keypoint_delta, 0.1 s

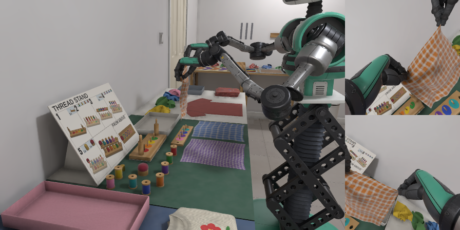R 81 162 1444, -46 88 -13, -89 -46 8, 0, tips 13 42 125, 21 49 125, 4 47 126, -13 47 122, -28 49 109. L 41 210 1243, -40 88 25, 75 47 -46, 0, tips 16 -44 124, 22 -54 126, 3 -47 126, -13 -47 122, -27 -49 109. Base. Camera 496, 0 30 95, 100 -1 0

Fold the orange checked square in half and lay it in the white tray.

R483507514503502500495497500t504522492i499488495m500494497r500500500l500501500 L482506513500499500500499500t501483493i499511496m501506497r500500500l500500500 B500500500
